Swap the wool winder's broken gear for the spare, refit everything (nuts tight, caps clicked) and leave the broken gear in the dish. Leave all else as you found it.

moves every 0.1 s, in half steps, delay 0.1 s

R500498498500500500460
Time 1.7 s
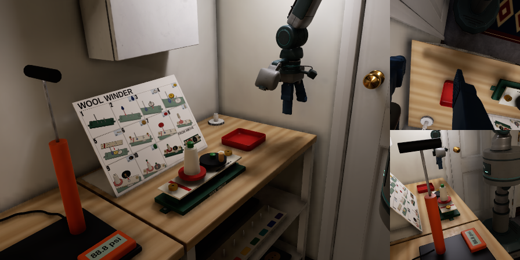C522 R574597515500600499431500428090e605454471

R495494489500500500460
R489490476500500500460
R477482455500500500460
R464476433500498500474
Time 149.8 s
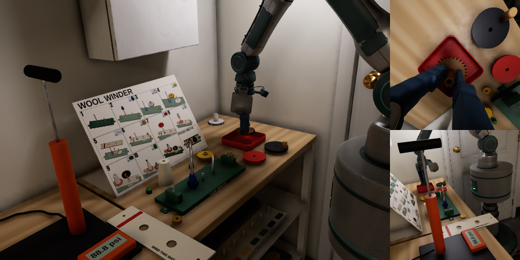C522 R538618530500600500481500402021e579480484

R500498498
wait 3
R500508498
R500520498
R500536498
R502542498
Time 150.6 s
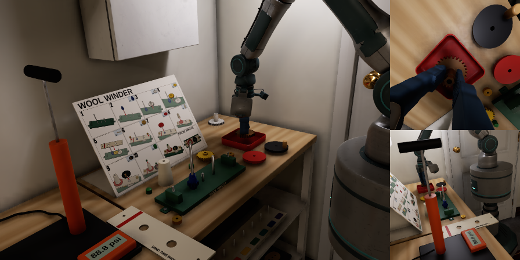C522 R538621530500600500481500402021e578481485

R502538498
R502524498500500500500
R500510498
hold
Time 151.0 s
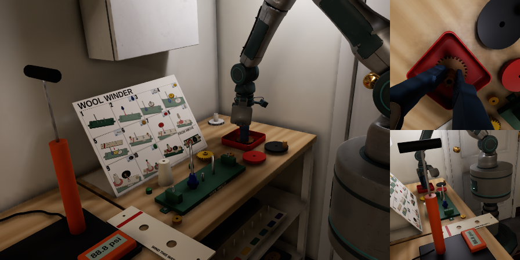C522 R538628530500600499481499402021e575485488

hold
R500498498
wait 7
R500498498500500500515
hold
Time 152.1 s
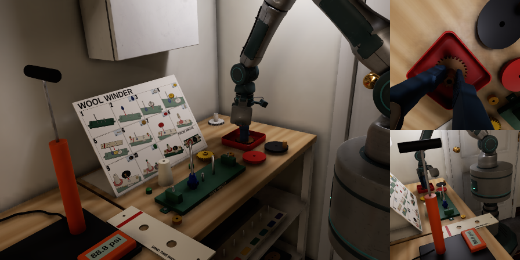C522 R538628530500600499481499402021e575485488

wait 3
R502498498
R500496496
R501486494
R501470494
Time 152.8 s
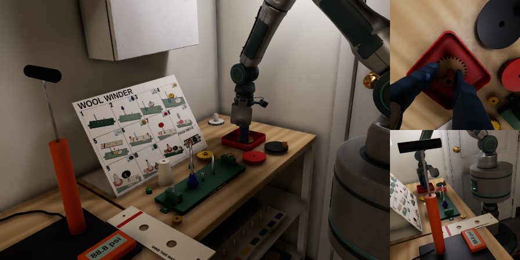C522 R538628530500600499481499402036e575485488

R500446496
R500430502
R492424519500502500500
R485428542500504500500
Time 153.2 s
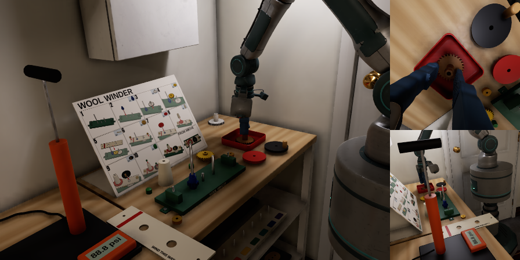C522 R538618529500600500481500402036e578480484

R474442567500506500500
R466456585500508500500
R463470592500508500500
R462478596502508500500
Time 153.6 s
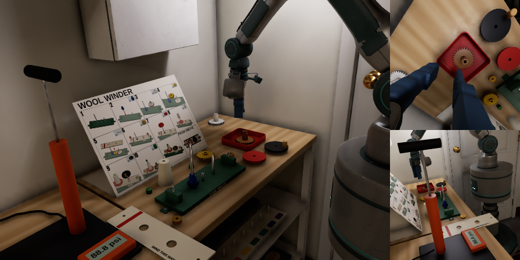C522 R533606542500600499477499403036e580480485

R462486596502508500500
R462494598502510500500
R460502596502510500500
R460508596502508500500
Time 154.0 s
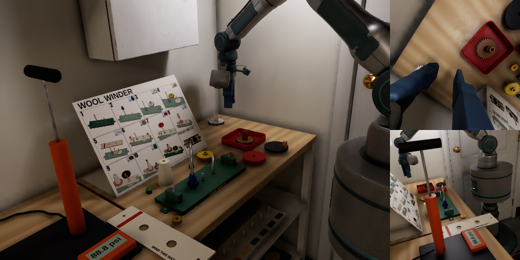C522 R525603562500600499471499404036e575492496

R462518594502508500500
R465530586502506500500
R474544565502504502500
R483548540504504502500
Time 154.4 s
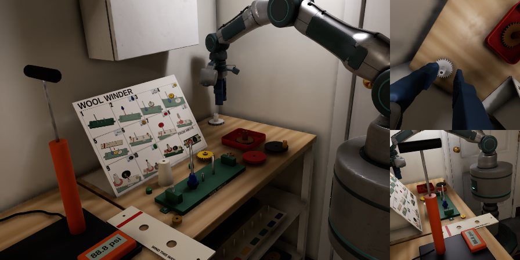C522 R517607582501600499466499406036e570513508

R492538517
R496524503
R498510498
R500504496
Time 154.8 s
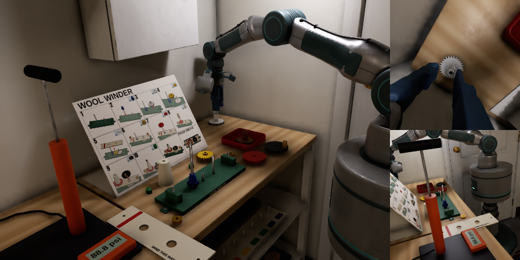C522 R515615587500600500464500407036e568524512

hold
hold
hold
R497510496500496500500
R491526495500490500500
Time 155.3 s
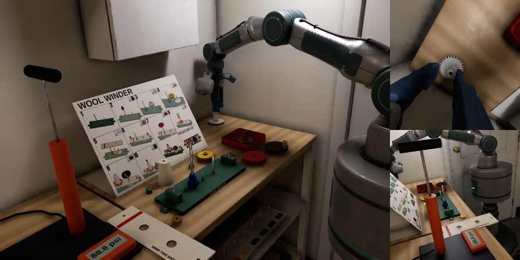C522 R515616587500600500464500407036e568524512

R491546495500490500500
R495552495500494500500
R498546496
R500530498
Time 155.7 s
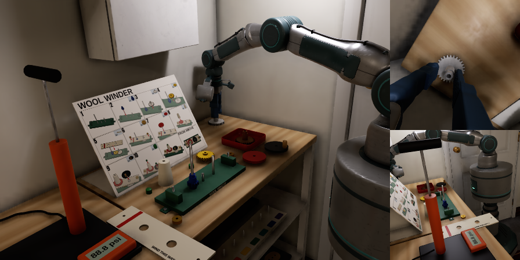C522 R513625587500600500469500405036e566530513

R502514500
R502504502
hold
R502502498
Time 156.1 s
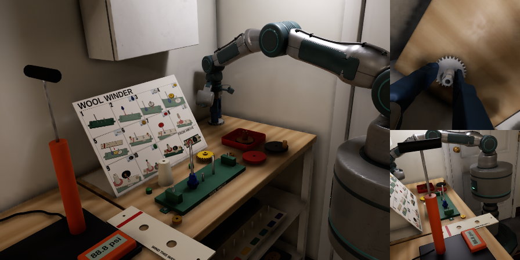C522 R513629587500600500470500405036e566533514

hold
R502502498500500500473
hold
hold
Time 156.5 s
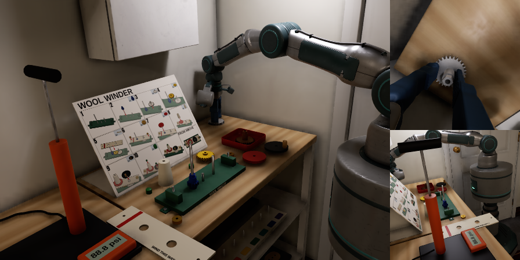C522 R513629588500600499470499405030e566533514

R502502496
hold
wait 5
R502488496
R505472493502498498500
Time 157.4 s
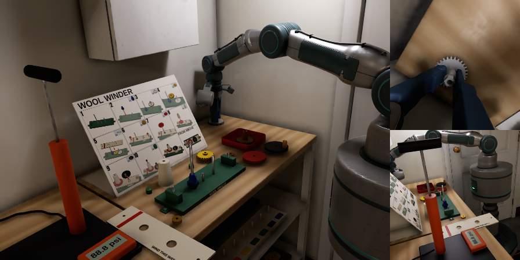C522 R513629588500600499470499405019e566533514

R511442479502494500500
R519424460500488500500
R528420437500484500500
R534434415498480500500
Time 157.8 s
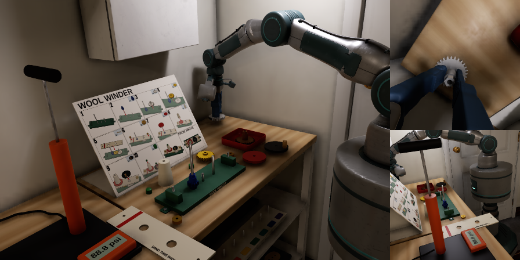C522 R515620584500600500474500404019e567521511

R534444401498476498500
R533452397498474498500
R527458392498472498500
R523464390498470500500
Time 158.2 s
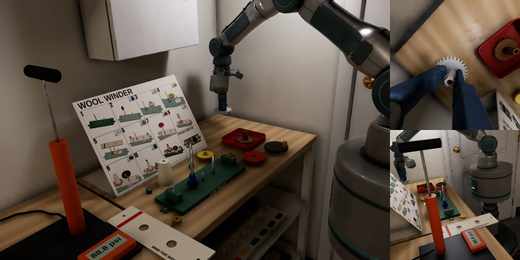C522 R522608566500600501490501401019e573497499

R518468387498468500500
R514472387498466498500
R508474386498466498500
R504478386496466498500
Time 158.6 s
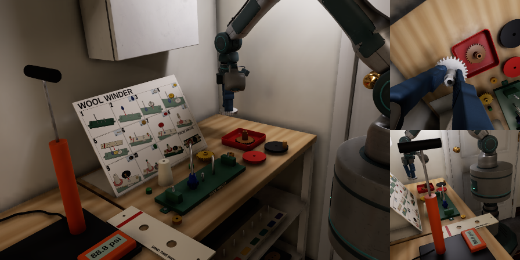C522 R525602544499600501512501401019e577481485

R500480385496466500500
R494482384498466500500
R490484384498466500500
R484488385498468500500
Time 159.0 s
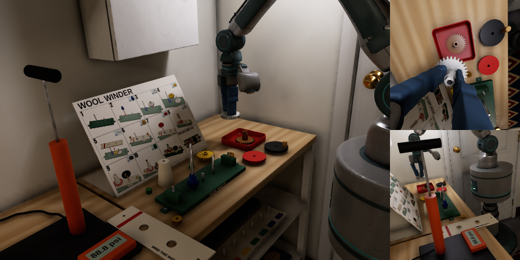C522 R525598520500600500536500407019e580472471

R479492387498468500500
R473494386498470500500
R469496388498470500500
R465500391498472500500
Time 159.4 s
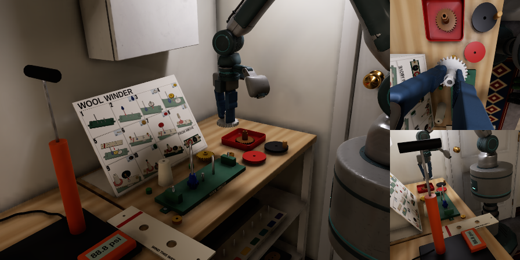C522 R521597497500600500556500417019e580467459

R458506394498476500500
R456514398498478500500
R458526414498482500500
R465534435498486502500
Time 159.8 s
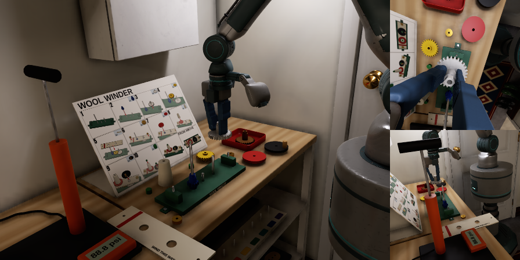C522 R513598476501600500570499428019e576467450

R478536465
R491530489
R500522500
R502512502
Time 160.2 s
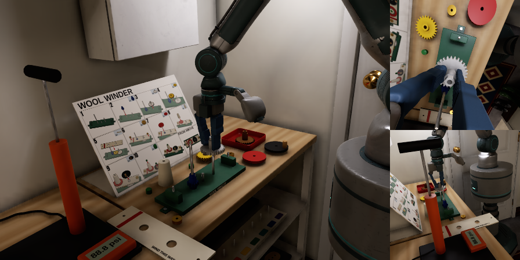C522 R508605467501600500574499433019e570470448

R502504500
hold
hold
hold
R502498500
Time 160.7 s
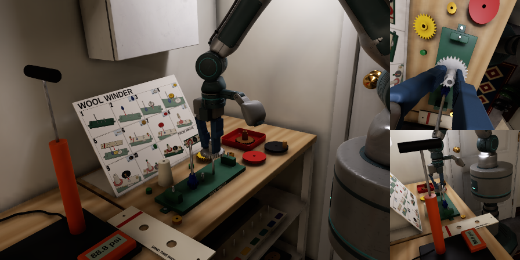C522 R508607467500600499574499433019e569471449

hold
R504498502
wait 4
R502500498
hold
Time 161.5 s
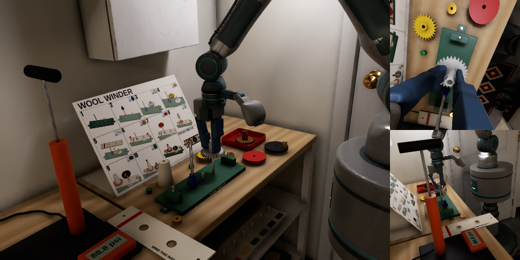C522 R508607467500600499574499433019e568471449

R502502500
R502502500
R504502500
R504500500
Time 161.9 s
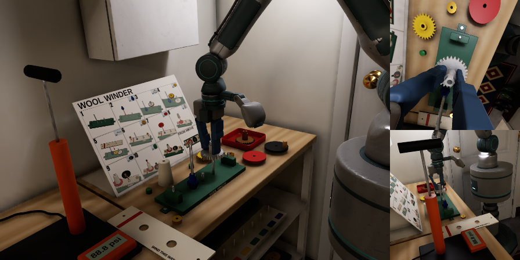C522 R508609467501600499574499433019e568472449

R502500500
R502502500
hold
R504502500
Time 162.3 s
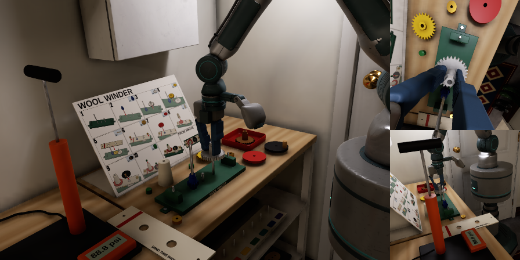C522 R508609467500600499574499433019e567472449

R502502500
R502502500
R502500500
hold
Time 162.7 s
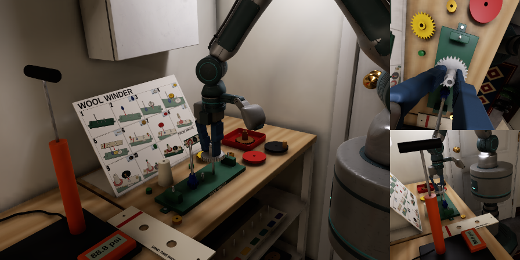C522 R508610467500600499574499433019e567473450

hold
R504506500
R504516498
R504532498
R502544500
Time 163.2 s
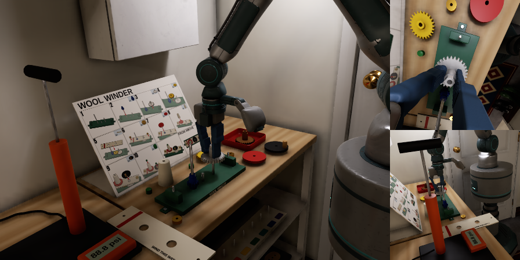C522 R508612467500600499574499433019e566473450

R502548500
R504544500
R504532498
R502520500
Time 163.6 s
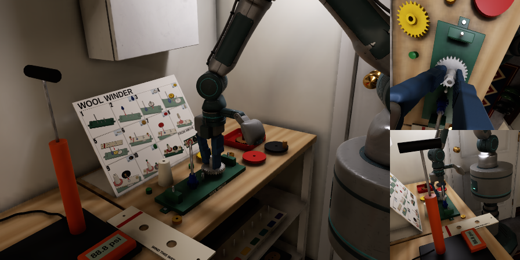C522 R508622467501600499574499433019e560478452

R504508500
hold
hold
R502496500500500500517
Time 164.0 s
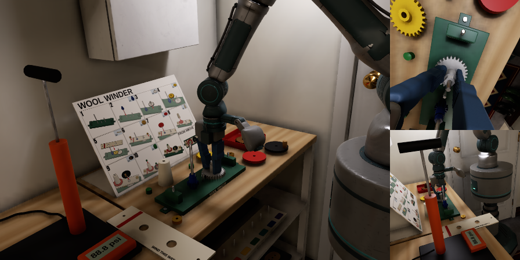C522 R508625467500600499574499433019e558480452

hold
hold
hold
R502498498
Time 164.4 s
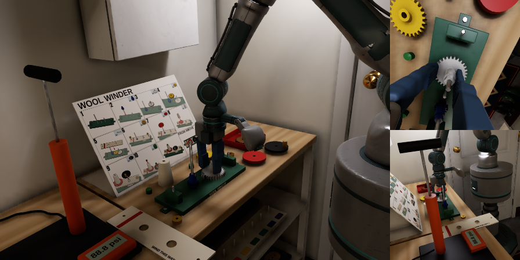C522 R508625467501600499574499433036e558480452

R504496498
R506492499
R506478497
R506464497
R504442497
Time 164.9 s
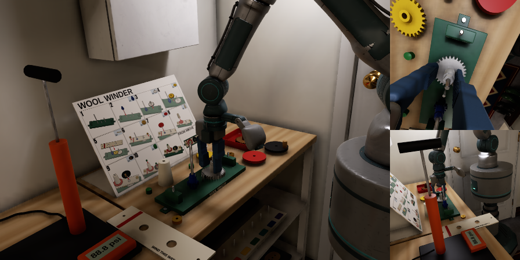C522 R509623467500600499574499433036e559479452

R502426502498502500540
R494430517494520503500
R486450537487542505500
R480474552483562508500
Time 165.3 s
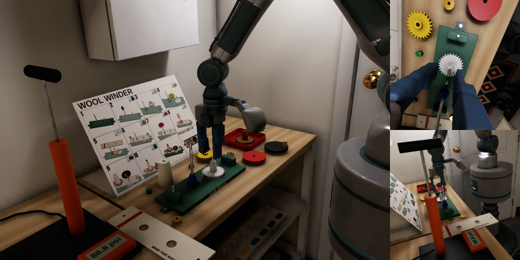C522 R508610468499600498571499429039e567473450

R475488559480572512500
R475500559482576516500
R475508557483576520500
R473516557487576523500
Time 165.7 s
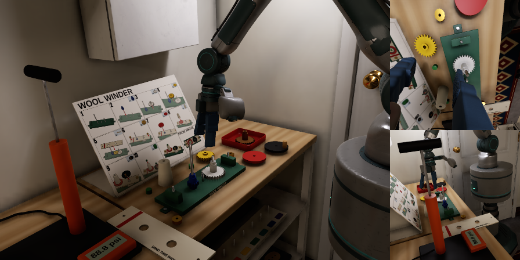C522 R503608479489599488530492405076e569473459

R475522557491574523500
R478534550494564519500
R485542539496552516500
R493538521499530510500
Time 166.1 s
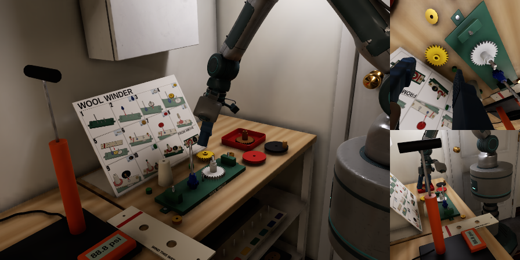C522 R498613490469595491481485403076e568476465

R501528506
R502514500
R502504498
hold
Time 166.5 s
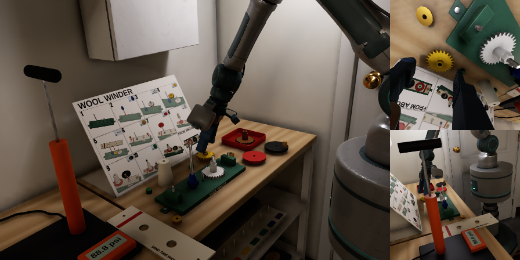C522 R497619493464593495469483407076e565480468

hold
hold
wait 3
R500496498
hold
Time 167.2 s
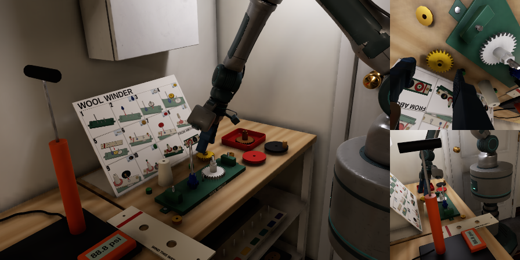C522 R497619493464593495469483406076e565480468

hold
hold
R502508500
R502518498
R502530498
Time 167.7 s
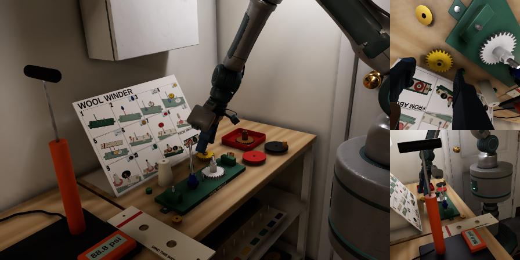C522 R496620493464593495469483406076e565480468

R502536500
R502532500
R502522500
R504510500502500502500
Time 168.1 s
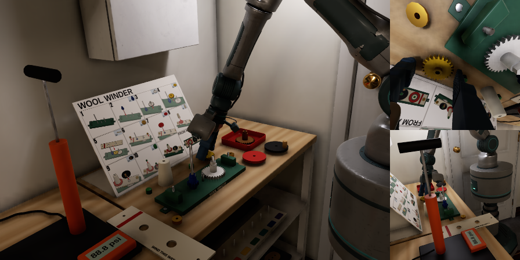C522 R496627493464593495469483406076e561484470

R505502505
hold
hold
hold
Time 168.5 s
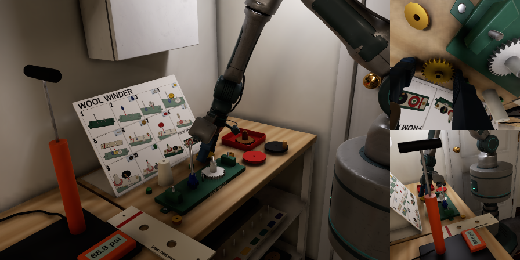C522 R497628493464593496469484406076e561485471

R502498500500500500475
hold
hold
hold
hold
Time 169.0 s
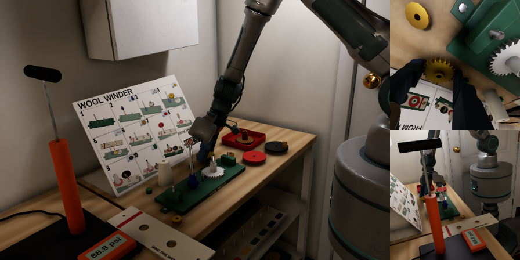C522 R497628494464593496469484406063e561485471

hold
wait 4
R502484498
R502466496500498500500
R504440482500480500500
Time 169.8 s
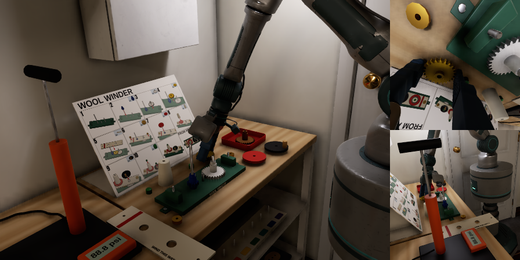C522 R497627493464593496469484406063e561485471

R509426463500458500500
R513424439500438500500
R516436421500426498500
R517450409500418498500
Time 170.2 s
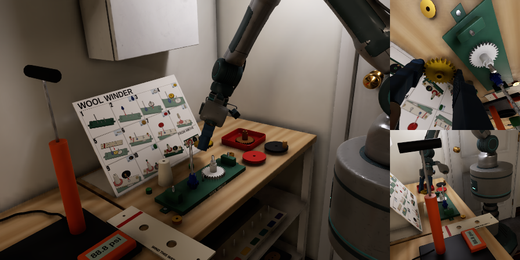C522 R498613485466593485501484401063e568477466

R517464405498416498500
R520476400498418500500
R520488400498420500500
R519510408498432498500
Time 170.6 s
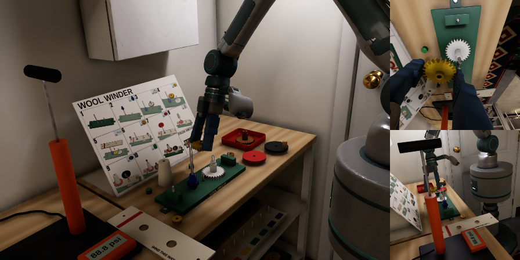C522 R501606465481593469555484418063e570473459

R515532427498448498500
R511544459498472500500
R506542487
R504530500
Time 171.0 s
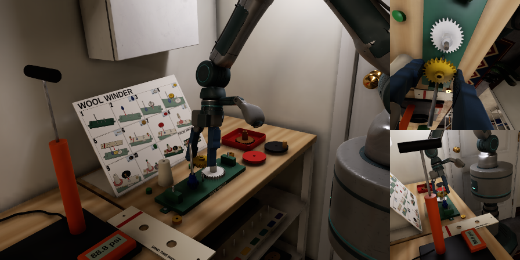C522 R503613453492593464577483439063e564476455

R502518500500500500500
R502506498
hold
hold
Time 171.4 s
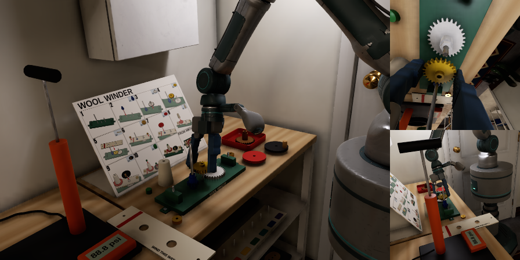C522 R503617453492593464577483439063e561479456

hold
R502498500
R502500502
R502502502500502500500
R502502500
R502502498
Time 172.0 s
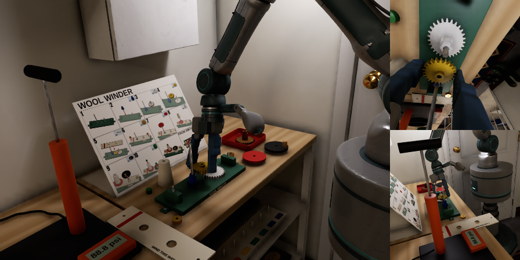C522 R503617453492593464577483439063e560479457

R502502498
R504502500
R504502500
R502502500
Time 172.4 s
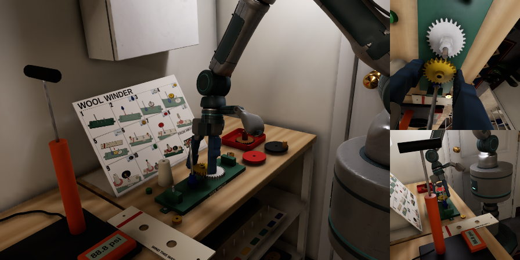C522 R503618453492593464577483438063e560480457

hold
R502502500
R504506500
R502510500
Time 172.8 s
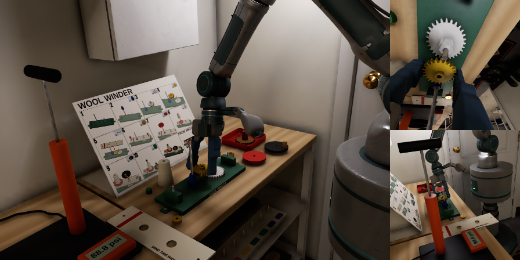C522 R503619453492593464577483438063e559480457

R502510500
R502508500
hold
R502502500
